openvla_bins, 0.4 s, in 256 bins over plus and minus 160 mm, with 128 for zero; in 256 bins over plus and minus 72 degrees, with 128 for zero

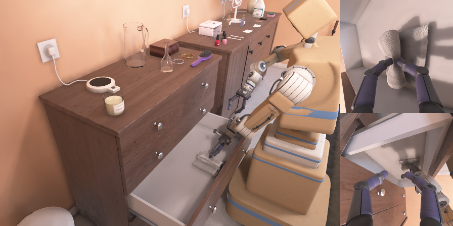R 391 -20 1501, -53 84 11, 57 45 -69, 38, tips 0 -28 146, 0 27 147. L 241 246 1386, -59 80 6, 43 26 86, 4, tips 0 8 146, 0 -13 148. Camera 1020, 1 -84 -55

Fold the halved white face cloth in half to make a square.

128 128 128 128 128 128 78 128 128 128 128 128 128 128 128 128 128 128 128 0 128 128 128 128 128 128
